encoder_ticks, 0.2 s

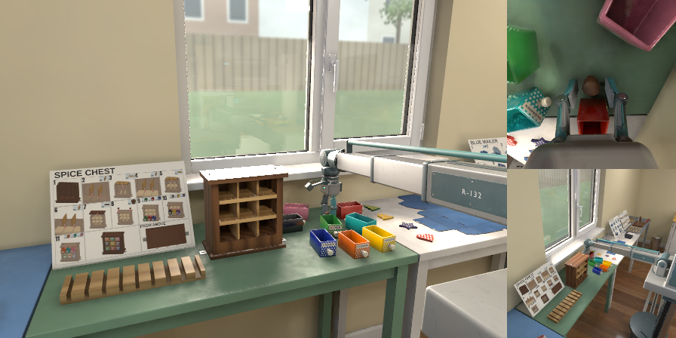R joints 4 85 203 203 0 -85 -95, 910 -62 823, 0 0 -100, 100 2 0, 47. Torso joints 640. Base. Camera -250 652 1318, 92 -31 -23, -32 -95 0
2095,3012,203,203,2048,1085,962,47,640,0,0,2048

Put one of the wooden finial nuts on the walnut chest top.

2095,3012,202,202,2048,1085,962,7,640,0,0,2048
